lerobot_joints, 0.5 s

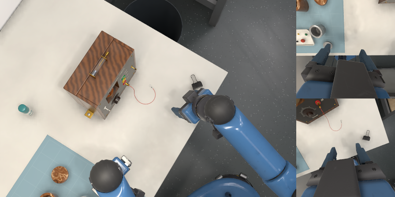R joints -12 5 100 2 -83 1, 541 -111 130, 37 12 -92, 20 -98 -5, 63. L joints -5 8 104 0 -112 19, 473 182 150, 0 0 -100, 24 -97 0, 94. Torso joints 802. Camera 423 102 1315, 16 -11 -98, -54 -84 0
{"right_j1.pos": -11.7, "right_j2.pos": 5.5, "right_j3.pos": 99.9, "right_j4.pos": 2.4, "right_j5.pos": -82.9, "right_j6.pos": 1.0, "right_grip.pos": 67, "left_j1.pos": -4.9, "left_j2.pos": 7.8, "left_j3.pos": 103.7, "left_j4.pos": -0.1, "left_j5.pos": -111.7, "left_j6.pos": 18.7, "left_grip.pos": 100, "t1.pos": 801.5}

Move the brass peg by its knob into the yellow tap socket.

{"right_j1.pos": -15.3, "right_j2.pos": 8.8, "right_j3.pos": 83.2, "right_j4.pos": 6.6, "right_j5.pos": -51.1, "right_j6.pos": -8.0, "right_grip.pos": 53, "left_j1.pos": -4.6, "left_j2.pos": 8.8, "left_j3.pos": 100.2, "left_j4.pos": 0.1, "left_j5.pos": -108.9, "left_j6.pos": 29.1, "left_grip.pos": 100, "t1.pos": 801.5}
